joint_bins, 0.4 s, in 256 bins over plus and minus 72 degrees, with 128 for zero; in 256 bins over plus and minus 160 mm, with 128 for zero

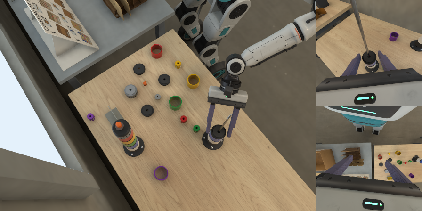R joints 128 4 -82 90 -52 98 -88, 300 52 482, 0 0 -100, 0 100 0, 128. L joints 94 103 -123 106 -153 50 91, 369 689 154, 42 58 -70, 81 -59 0, 67. Torso joints 387. Base. Camera 632 824 1132, -10 -31 -94, -91 41 -4

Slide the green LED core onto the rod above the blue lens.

128 128 128 128 128 128 128 255 128 128 128 128 128 128 128 148 128 128 128 128
